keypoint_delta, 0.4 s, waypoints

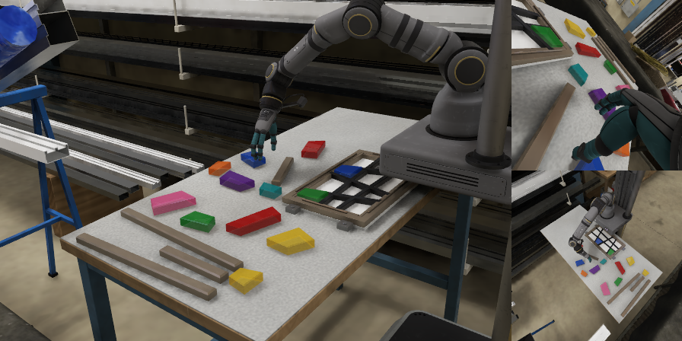R 6 516 1338, 0 100 0, -53 0 -85, 67, tips 13 -1 104, 18 79 105, 3 79 105. Base. Camera 575, -2 39 92, 100 4 0

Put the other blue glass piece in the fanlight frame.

R463509569528500469476501536t500501500i500499500m500500500 B500500500
